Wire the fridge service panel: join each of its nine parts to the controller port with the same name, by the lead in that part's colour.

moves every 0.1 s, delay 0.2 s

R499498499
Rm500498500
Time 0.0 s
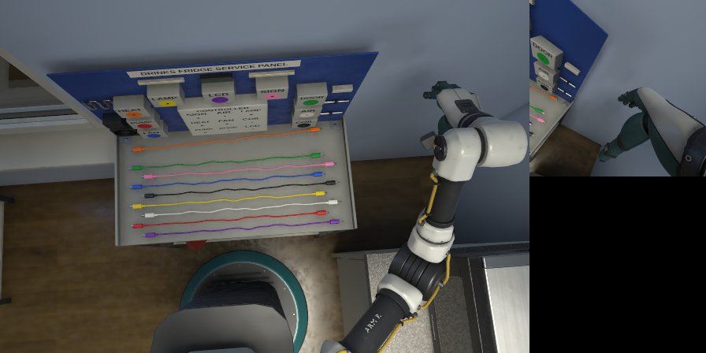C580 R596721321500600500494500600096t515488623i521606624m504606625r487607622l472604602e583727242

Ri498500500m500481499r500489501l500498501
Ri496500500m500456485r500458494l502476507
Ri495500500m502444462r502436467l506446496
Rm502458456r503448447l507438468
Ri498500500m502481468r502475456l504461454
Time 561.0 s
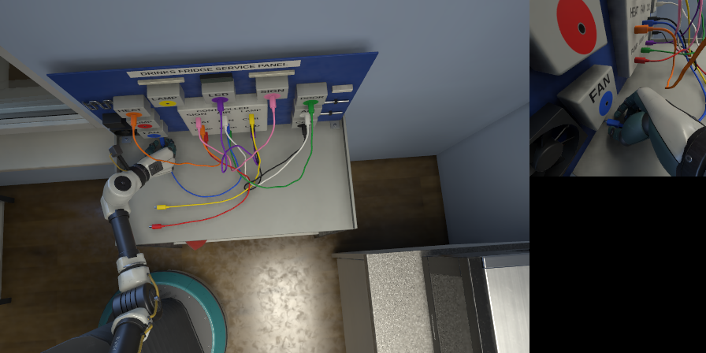C580 R428814334487573567598500519010t515529625i515564625m506544575r490540566l478539559e426772219

hold
hold
Rt498505500i500495500
Rt499505500
Rt499506500
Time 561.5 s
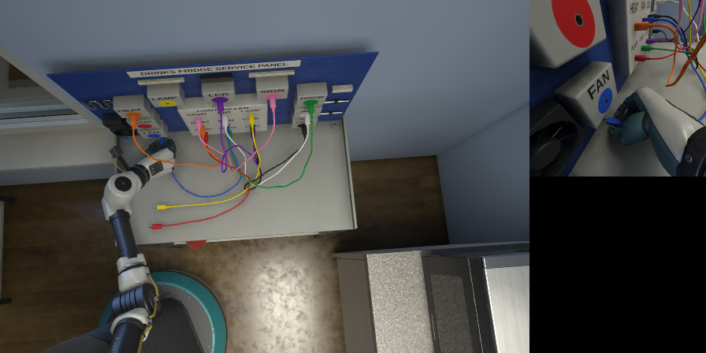C580 R428814334487572568598500519009t516529625i515564625m506544575r490540566l478539559e426771219

Rt499506500i501495500
Rt499506500i501495500
Rt499504499i501497499
Rt499510496i501490496m500500498r500500498l501501499
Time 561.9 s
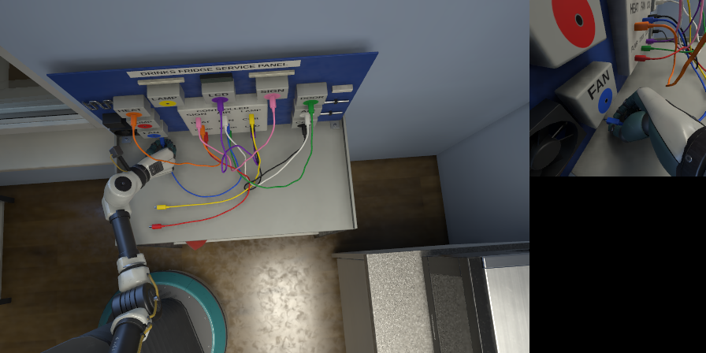C580 R428814334487572568598500519002t517534625i516559626m506543575r490540566l478539559e426771219

Rt500517493i503484493m500500497r500500497l501501497
Rt500520492i503482493
Rm500500497r500500497
Rm500500497r500500497l501500498
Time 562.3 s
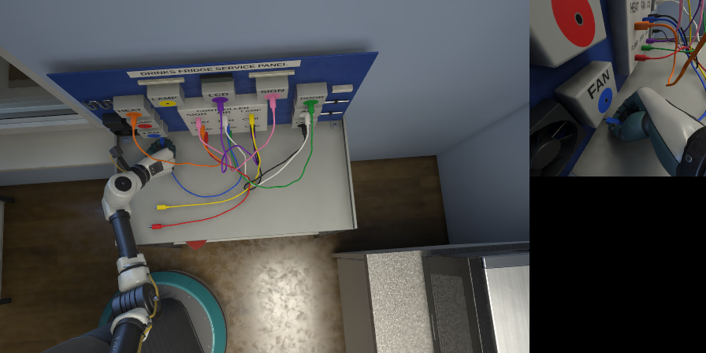C580 R428814334487572568598500519000t517535625i517558625m506544572r490540564l479540557e426771219

Rm500500497l501500498
R500498499i502482493m500500497r500500497l500500498
R500496499m500500497l500500498
R500490494
R499483485t500513496i502487496m500500497r500501497l500501498
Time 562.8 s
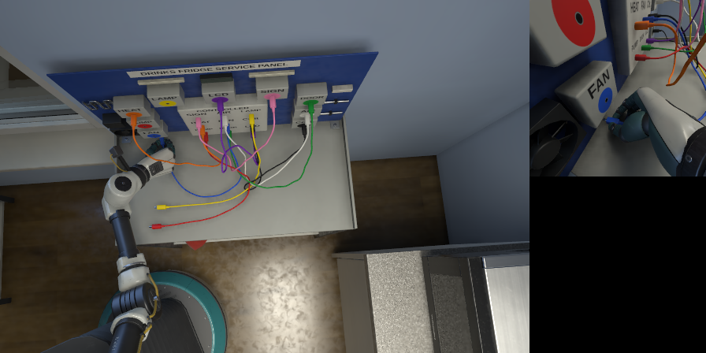C580 R428814334487573568598500519000t517536624i517558625m506544569r490540561l479540555e426771219

R499482482t500508497i502492497m500500497l500501498
R499488488i501492497
R499494495m500501498r500501499l500501499
hold
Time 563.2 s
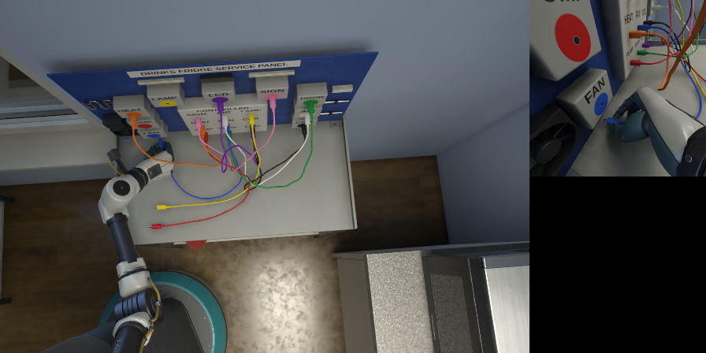C580 R428810330487573567598500519000t516536624i516558626m506544565r490541557l479540552e427774215

Rr499502499
hold
hold
R498497494500501499500
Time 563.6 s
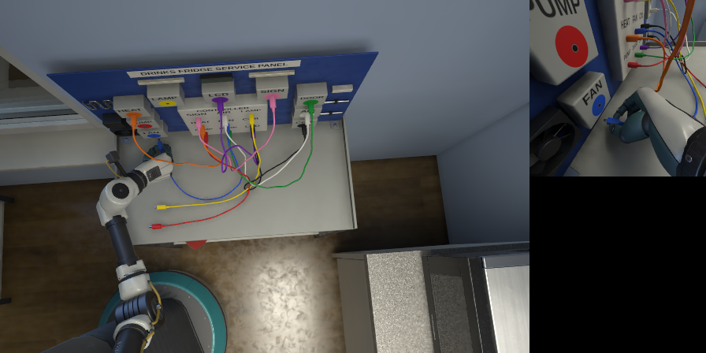C580 R428809329487573567598500519001t516535624i516558625m506545563r490542556l478541551e428774214

R497495489500503498500
R496492487501506496500
R496488488501509495500
R495483490501511493500
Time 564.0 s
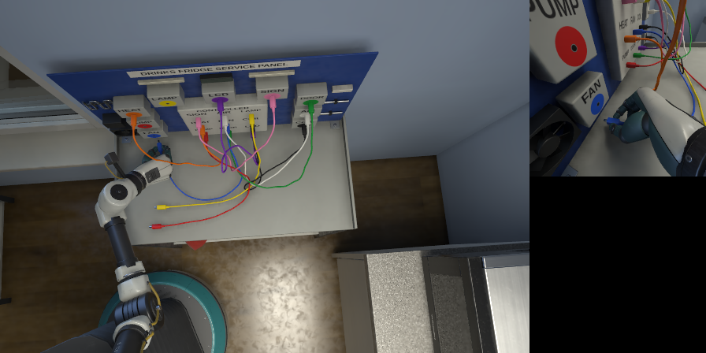C580 R427809328488573567598499518001t516535624i516559625m506545563r490543556l478541551e427774213

R494479492501513492500
R495477496501512492500
R495477500501510494500
R498481503
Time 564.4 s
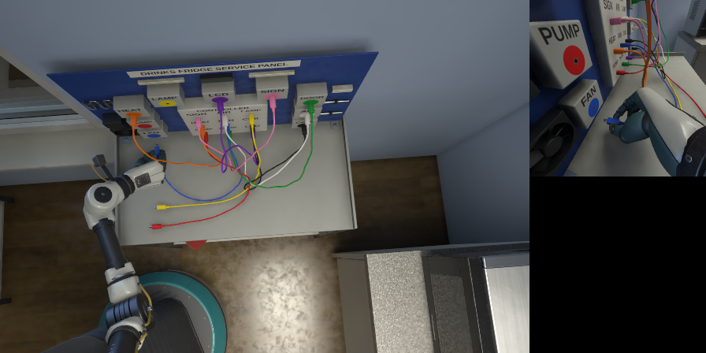C580 R426803323505572569599490503001t516535624i516559625m506545563r490543556l478541551e421774213

R499486504500502499500
R501491503
R500495501
hold
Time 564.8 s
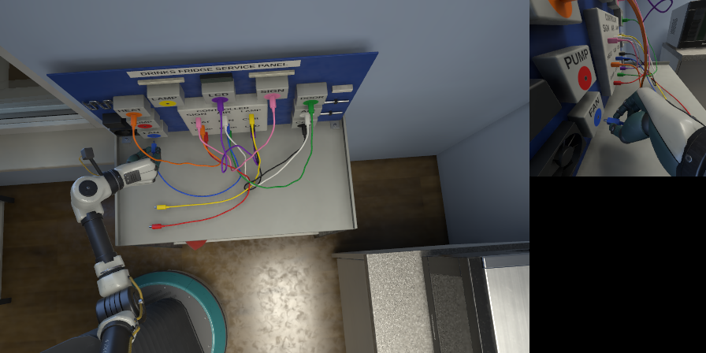C580 R426796324515571568599485494001t516535624i516559625m506545563r490543556l478541551e417771217

R499497499
hold
hold
hold
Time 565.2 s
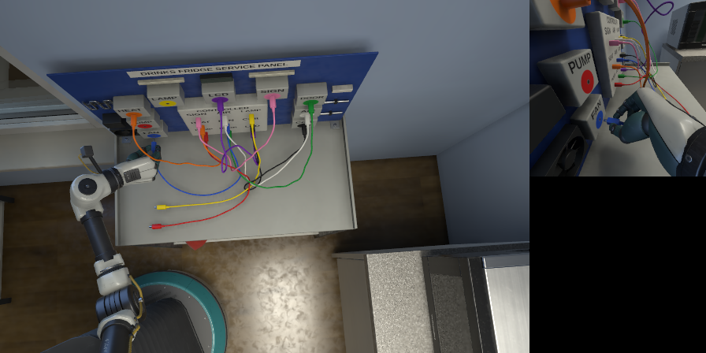C580 R426795325515572568599485494001t516535624i516559625m506545563r490543556l478541551e417771218

R499498502499501500500
R499498504
R500498505499501499500
R500499504
hold
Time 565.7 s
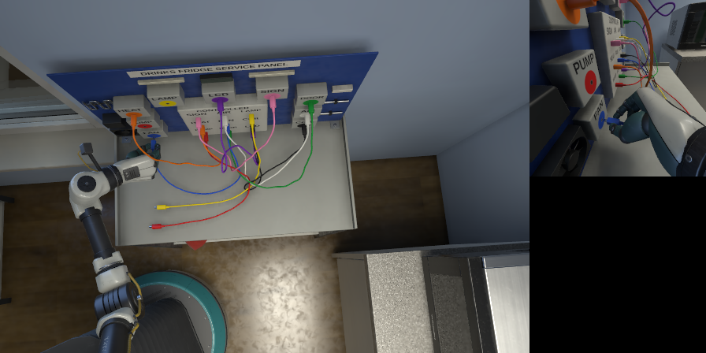C580 R426795326516572567599484493001t516535624i516559625m506545563r490543556l478541551e416770219

R499497501
hold
R499498501
hold
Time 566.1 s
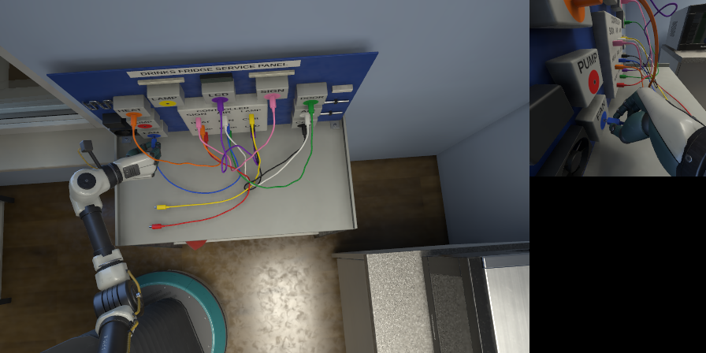C580 R426795327517572567598484493001t515536624i516559625m506545563r490543556l478541551e416769221

Rt502510497i501491497
Rt503512497i502489497
Rt503513496i502487496
Rt503515495i503485494m500500499
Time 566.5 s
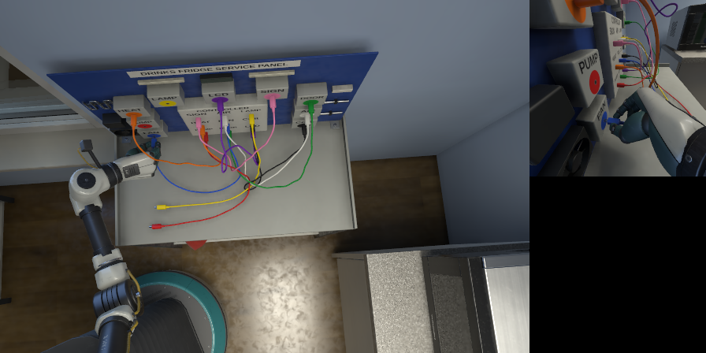C580 R426795328517572567598484493001t515536624i516559625m506545563r490543556l478541551e416769221

Rt503516494i503482493
Rt503518494i503481493
hold
R500498501
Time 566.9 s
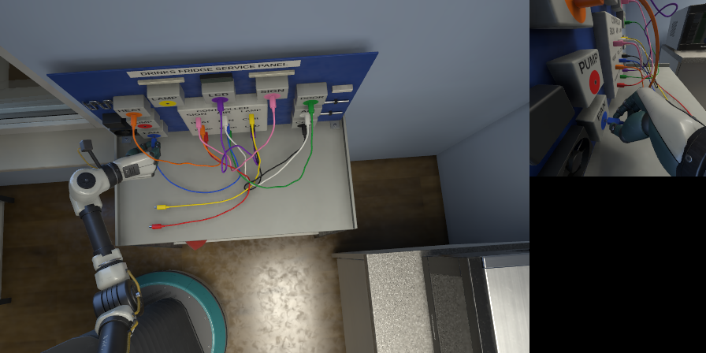C580 R426795328517572567598484493000t515536624i516558625m506545563r490543556l478541551e416769221

Rt503518493
hold
R499499501
hold
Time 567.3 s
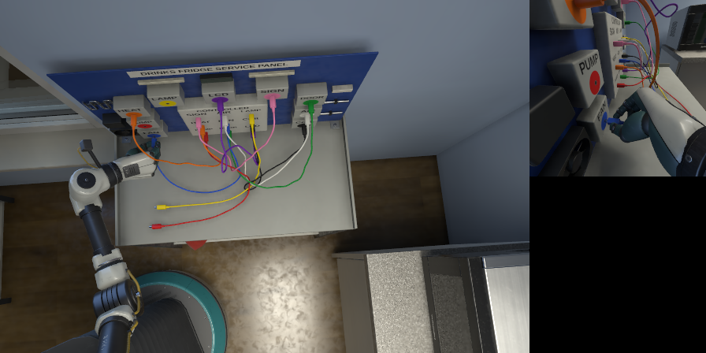C580 R426795328517572567598484493000t515537624i516559626m506545562r490543556l478541551e416769221

hold
R500499499
R500499498
R500499497
R499498496t503512496i502487495
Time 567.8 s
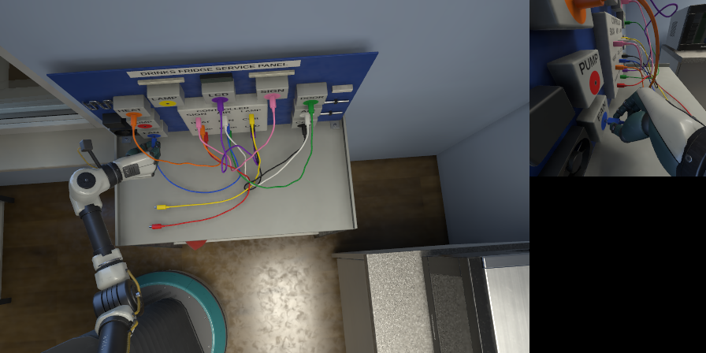C580 R426795328517572567598484493000t515537624i516559626m506545562r490543556l478541551e416769221

Rt503507498i501491497
hold
R500498498
Rt500509497i501492497
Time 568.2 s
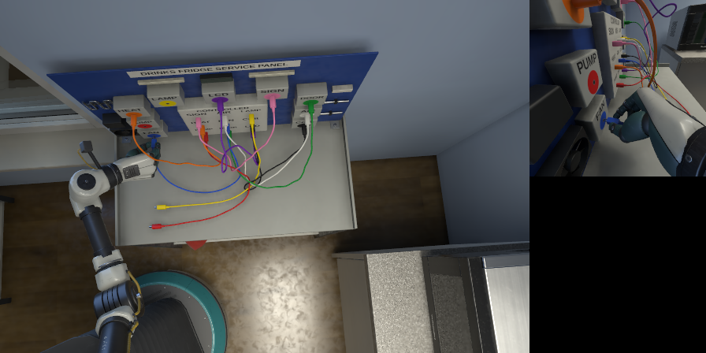C580 R426795327517572567598484493001t517536624i516559626m506545562r490543556l478541551e416769220

hold
hold
R500498497501495500500
R501499496501491500500
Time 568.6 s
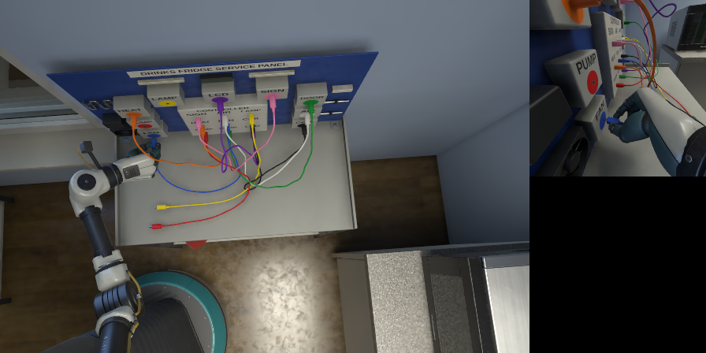C580 R426795327517572567598484493001t517536624i516559625m506545562r490543556l478541551e416769220

R501499497501492500500
R500498501
R499498503
R499498503
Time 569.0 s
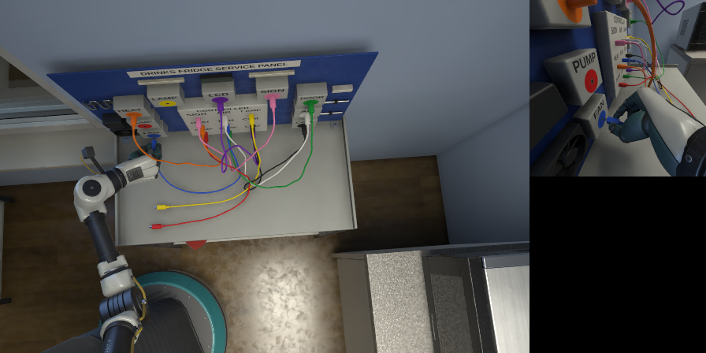C580 R426795326511572569599484501001t517536624i516559625m506545562r490543556l478541551e419772217

hold
R500498500
R500498500i502490497
Rt500508498
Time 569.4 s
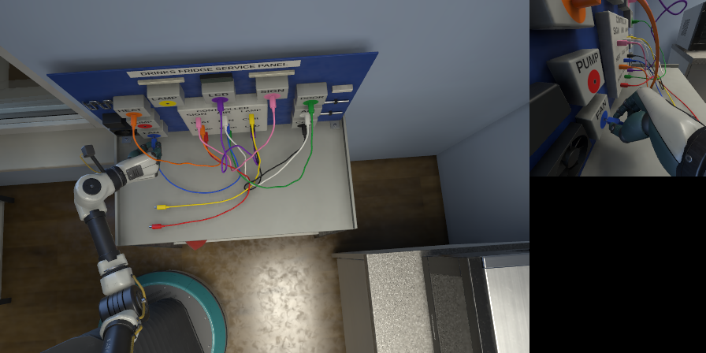C580 R426795327511572569599484502001t516536624i516559625m506545562r490543556l478541551e419771218

Rt501509498
Rt501511497i502488496
Rt502513495i502487495
R499498501501501500500t502521491i503479491m500500501
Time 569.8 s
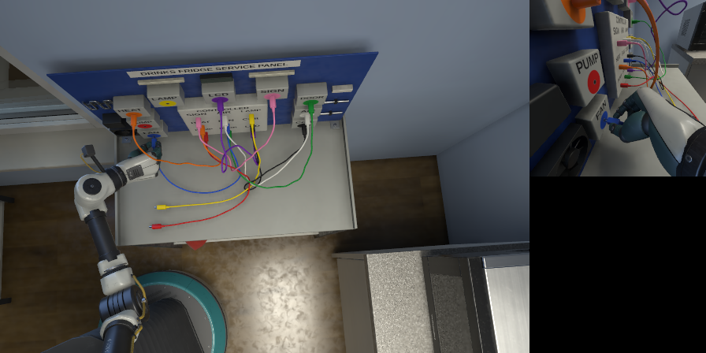C580 R426795327511572569599484502001t516536625i516559625m506545562r490543556l478541551e419771218

R499498502501502500500t504531485i506469484
R497497504501504500500t505533484i507468483
R496497506501506501500i507467483
R495498508501507501500
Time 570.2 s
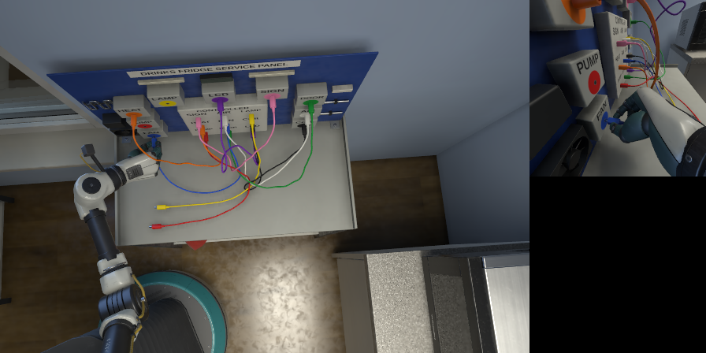C580 R426795328512571569599484500000t515537624i516558625m506545563r490543556l478541551e418771218

R495500509501508500500
R495500509501506500500
R496501508501503500500
R498503507501501500500
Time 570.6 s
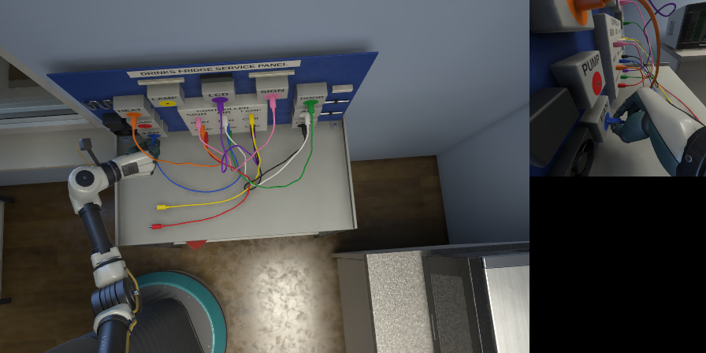C580 R425794329518571568598484491000t513538623i516559625m506545563r490543556l478541551e415768223

R499504506
Rt510530485i507466482m500500499
R499500504500498501500
R499499504
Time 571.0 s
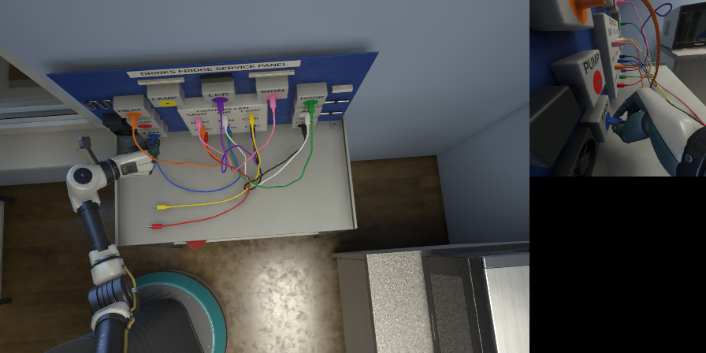C580 R425795330521570568598484487000t511539623i516559626m506545563r490543556l478541551e414766225

R499499504500498500500
R498499504t511530485
hold
hold
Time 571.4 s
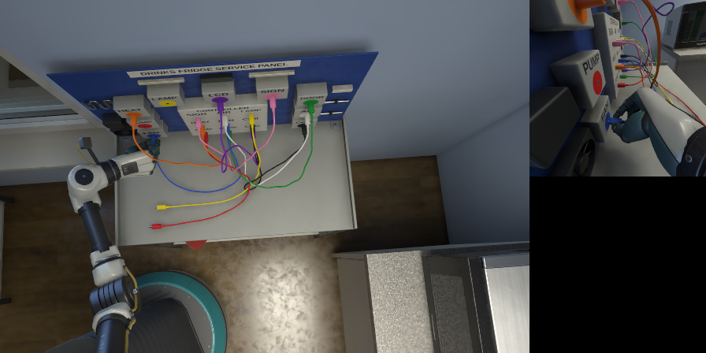C580 R425795329519570569598484489000t512539623i516559626m506545562r490543556l478541551e415767224

hold
R502499503499493501500
R505498501498487501500t512530485
R505498500499489500500
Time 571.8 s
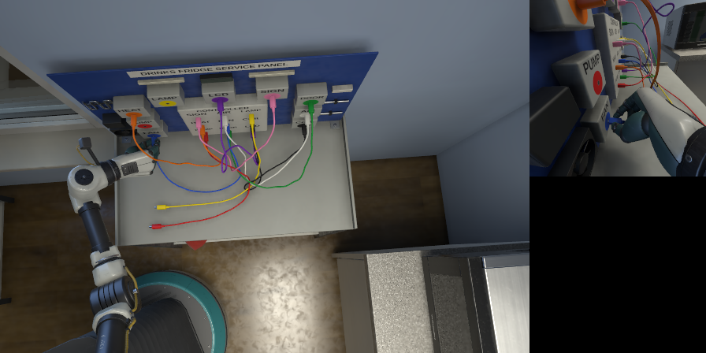C580 R425795329519570569598484489000t512539623i516559626m506545562r490543556l478541551e415767224

R502499499
hold
hold
R500499500500500500500
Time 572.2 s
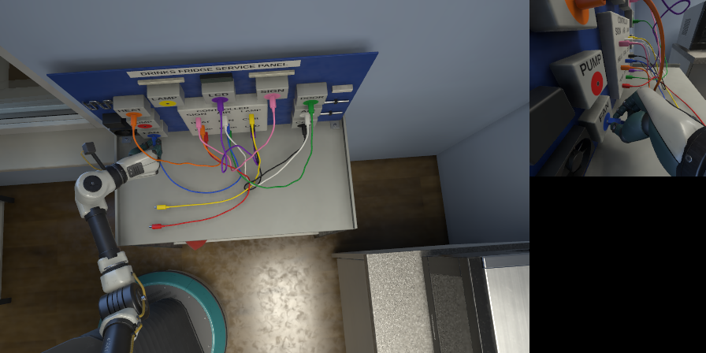C580 R426794329510571569599484501000t514538624i516558625m506545562r490543556l478541551e419770219

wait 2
Rt506517494i503482493
Rt499500500i500500501
Rt500498500i500502500
Rt500496500i499504500
